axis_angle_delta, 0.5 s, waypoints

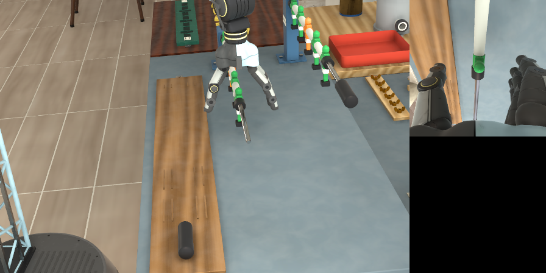R 753 -15 121, 0 0 -100, 99 14 0, 150, tips 0 -86 179, 30 91 178, 0 87 180, -30 91 178. Camera 852 -1588 873, -11 87 -48, 99 8 -8

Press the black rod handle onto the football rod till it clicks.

position: -0.5 -2.5 0.7; gripper: 13.8; thumb: 0.0 0.6 -0.3; index: 0.0 -1.3 0.0; middle: 0.0 -0.8 -0.2; ring: 0.0 -1.3 0.0
